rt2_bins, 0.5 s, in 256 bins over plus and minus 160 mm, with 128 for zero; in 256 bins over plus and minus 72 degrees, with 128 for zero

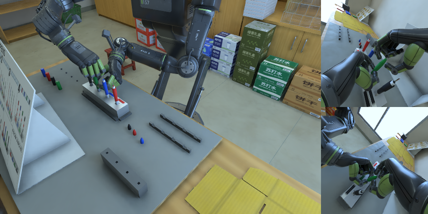R 508 -1 940, -4 2 -100, -13 99 2, 8, tips 17 31 106, 18 63 108, 7 43 74, -10 40 66, -21 39 60. L 511 -3 898, 88 -27 -39, -30 -96 0, 0, tips 18 -36 107, 19 -56 108, 7 -45 62, -10 -43 55, -22 -42 50. Base. Camera 917 565 1361, -62 -42 -66, -54 84 -3

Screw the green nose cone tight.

0 129 127 128 127 128 128 254 128 132 128 128 123 128 128 128 128 128 128 128 128 128 128 128 128 128 128 128 128 255 128 128 128 128 128 128 128 128 128 128 128 128 128 128 128 128 128 128
